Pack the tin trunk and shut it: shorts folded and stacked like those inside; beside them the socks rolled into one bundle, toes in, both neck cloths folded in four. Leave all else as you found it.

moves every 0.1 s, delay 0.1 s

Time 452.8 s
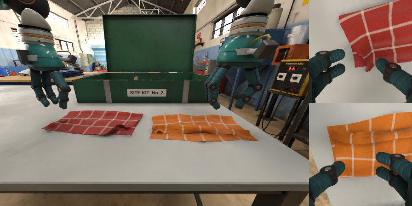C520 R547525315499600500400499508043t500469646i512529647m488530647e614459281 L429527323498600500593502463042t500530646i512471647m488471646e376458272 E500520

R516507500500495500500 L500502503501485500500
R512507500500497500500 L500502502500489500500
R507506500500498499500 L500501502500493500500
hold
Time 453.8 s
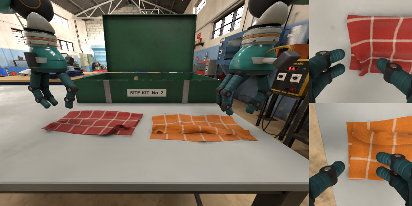C520 R555529315499600500400499500044t500469646i512530647m488530647e619460277 L429528324498600500599502486043t500531646i512471647m488471646e377458273 E500520

hold
hold
R500503500 L501503500500499500500
R499506500500501501500t500499500i500501500m500501500 L501506501t500501500i500499500m500499500
R499509501500502501500 L501509501500498501500
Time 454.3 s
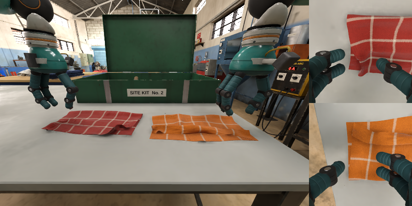C520 R555530315499600500400499500044t500469646i512530647m488530647e619460277 L430529324498600500599502487043t500531646i512471647m488471646e377459273 E500520

R499510501500502500500t500499500i500502500 L501511502500497501500
R499512501500502499500t500499500m500501500 L502512502500497500500
R499512501500502500500 L501512502500497500500i500499500m500499500
R499509501500502500500 L501510501500498500500
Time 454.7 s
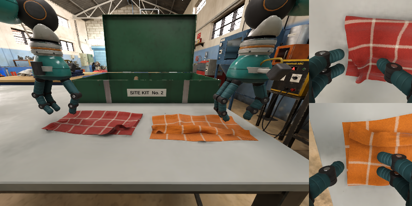C520 R554534315499600500400499503046t500468646i512531647m488531647e618462278 L430534325497600500600503491045t500532645i512470647m488470646e378461275 E500520

R499506501500502500500 L501507500500498500500
R500505500 L500505500
R500505500 L500505500
R500507500 L500506500
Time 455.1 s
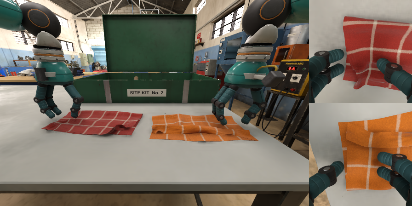C520 R554537316499600500400499505047t500468646i512531647m488531647e618464278 L430537325497600500600503493045t500532645i512469647m488469646e378462276 E500520

R500508500 L500508500
R500506500 L500507500
R500505500 L500505500e501498501
hold
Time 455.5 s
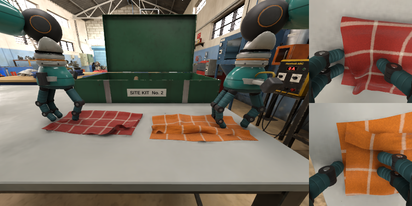C520 R554540316499600500400499505046t500468646i512531647m488531647e617465278 L431539325497600500600503493045t500531645i512469647m488469646e378464276 E500520

Lt500501500
R500503500500500500500
Lt500502500
Rt500501500i500499500m500499500 Lt500501501
Lt500497500i500503500m500502500
R499503500t500503500i500497500m500497500 L500502500t500498501m500503500
R498503500t500504499 L501503500t500498500m500502500
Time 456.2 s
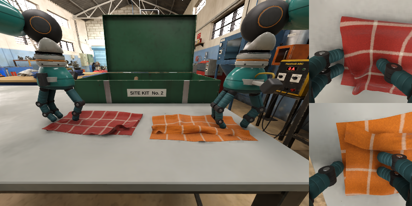C520 R554540316499600500400499505046t500468645i512531647m488531647e617466279 L431540325498600500600502493044t500531645i512470647m488469646e378463276 E500520

R497503500t500508498i500494499m500494499 L502503500t500494499i500505499m500505499
R497503500t500512497i500491498m500491498 L502503500500500501500t500500501i500501500m500500501
R497502500 L502502500t500496500i500504500m500503500
R498502500t500510498i500491499m500491499 L502502500t500492499i500507499m500507499
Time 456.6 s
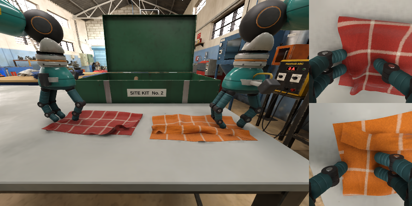C520 R553540316498600500400498505033t500475644i512526646m488525646e617466279 L432540325498600500600502493036t500527644i512474646m488473646e379463277 E500520

R498501500t500508499i500493499m500493499 L502503500500500501500t500488497i500510498m500511498
R498501500500500500500t500507499i500493499m500493499 L502502500t500489497i500510498m500510498
R497501500t500506499i500494499m500494499 L503502500500500501500t500491498i500508498m500508498
Ri500495499m500495499 Lt500494499i500507499m500506499
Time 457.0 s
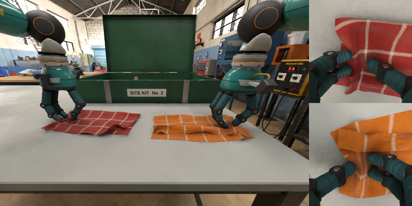C520 R552541316498600500400498505014t500486642i512517644m488516644e616466280 L432540325497600500600503493017t500516642i512482645m488482645e379463277 E500520

R499500500t500501500i500497500m500497500 L501500500
Rt500498502i500500501m500500501 Lt500500501i500502501m500502501
Rt500497503i500502502m500502502 L501500500t500502502i500500501m500500501
Rt500496503 Lt500503502i500499501m500499501
